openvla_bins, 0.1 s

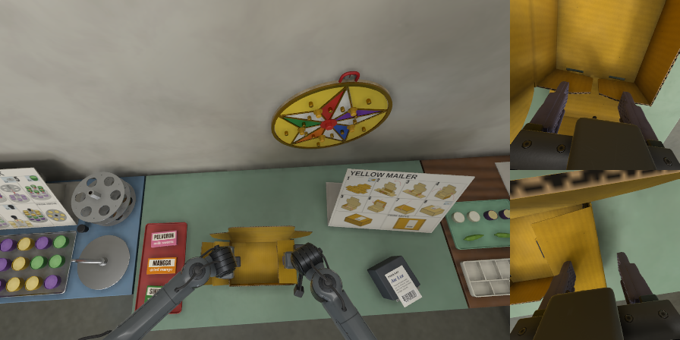R 139 318 861, -1 36 93, 100 -2 1, 60. L -93 334 888, 0 36 93, 2 93 -36, 71. Base. Head 0 69. Camera 1032, 0 -36 -93

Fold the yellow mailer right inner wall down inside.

126 130 133 128 123 130 163 128 128 128 128 128 128 195 128 128 128 128 128
